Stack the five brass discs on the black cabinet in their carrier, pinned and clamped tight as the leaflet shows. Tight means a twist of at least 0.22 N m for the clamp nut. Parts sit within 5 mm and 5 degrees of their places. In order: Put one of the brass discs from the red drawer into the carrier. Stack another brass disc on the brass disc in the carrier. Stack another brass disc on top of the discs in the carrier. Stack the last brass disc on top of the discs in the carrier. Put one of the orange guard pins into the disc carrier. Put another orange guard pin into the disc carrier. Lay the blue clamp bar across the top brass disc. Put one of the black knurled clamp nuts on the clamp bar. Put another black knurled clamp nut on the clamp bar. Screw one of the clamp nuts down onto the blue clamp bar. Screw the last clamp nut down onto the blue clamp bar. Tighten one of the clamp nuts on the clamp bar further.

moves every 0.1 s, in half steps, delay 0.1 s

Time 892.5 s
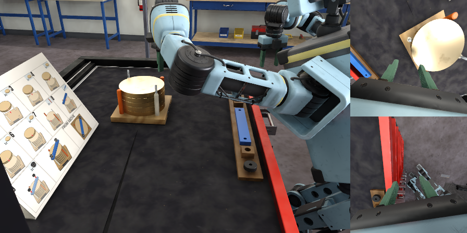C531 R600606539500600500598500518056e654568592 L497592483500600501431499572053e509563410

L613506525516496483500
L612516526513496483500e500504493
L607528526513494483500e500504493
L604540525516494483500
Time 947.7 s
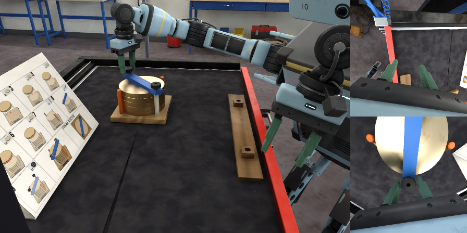C531 R452598504499600498464498407044e520569533 L550586356472596492411477539057e632553325

R500498500500386500500
R500500500500386500500
R500502500500388500500e504494502
R500502500500386500500
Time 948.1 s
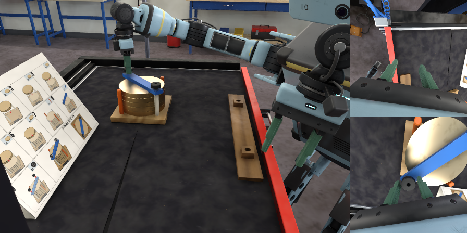C531 R452598504500600498546498411044e520569532 L550586356472596492411477539057e632553325

R500498500498386501500
R500500500498386501500
R500500500501386502500
R500500500501386502500
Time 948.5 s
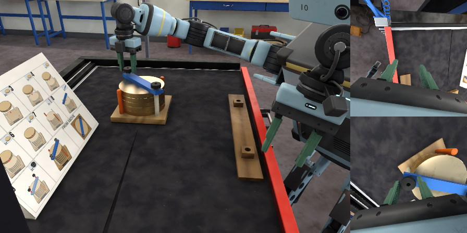C531 R452598504499600498597500477044e520570533 L550586356472596492411477539057e632553325

R500500500500388500500e499494498
R500500500500388500500
R500498500500386500500
R500500500500386500500
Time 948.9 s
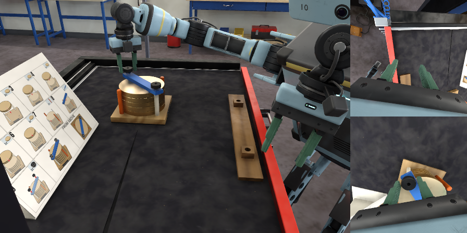C531 R452598504500600498581502558044e520569532 L550586356472596492411477539057e632553325

R500500500501386502500e502498503
R500500500499388503500
R500500500500416500500
R500502500500462500500
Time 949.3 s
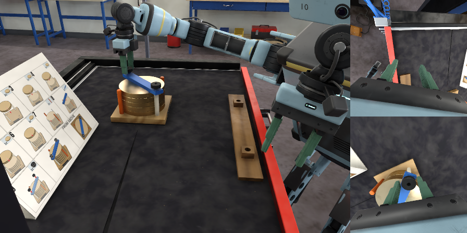C531 R452598504499600498518502598044e520569533 L550586356472596492411477539057e632553325

hold
hold
R500500500500508500478
R500500500500548500500
